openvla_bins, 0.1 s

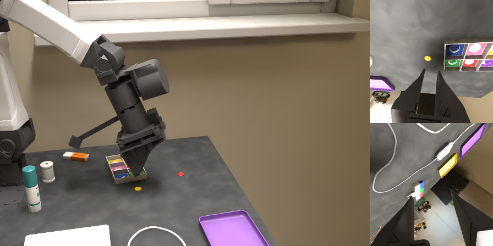R -52 253 364, 62 41 67, -2 -84 54, 75. L -108 100 925, 36 85 39, -5 -40 91, 26. Camera 516, 1 -91 -41

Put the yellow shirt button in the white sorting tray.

128 128 128 128 128 128 255 129 130 128 128 130 130 88
